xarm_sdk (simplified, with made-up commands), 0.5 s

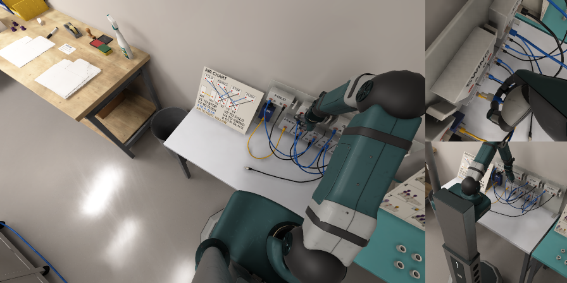R 628 91 1076, 31 60 -74, -8 -76 -65, 1, tips 18 36 105, 18 59 106, 7 45 63. Base. Camera -5 204 1846, 38 22 -90, 50 -86 0
arm.set_servo_cartesian([627.9, 91.4, 1076.3, -138.6, -10.9, -15.5])
arm.set_gripper_position(11)
arm.move_thumb(17.8, 35.6, 105.4)
arm.move_index(18.3, 59.3, 106.3)
arm.move_middle(6.6, 44.5, 63.3)
base.move(0.0, 0.0, 0.0)

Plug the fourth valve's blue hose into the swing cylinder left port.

arm.set_servo_cartesian([634.3, 90.6, 1075.2, -138.6, -11.2, -15.5])
arm.set_gripper_position(0)
arm.move_thumb(19.3, 47.9, 98.3)
arm.move_index(20.1, 48.0, 100.7)
arm.move_middle(6.6, 44.6, 63.3)
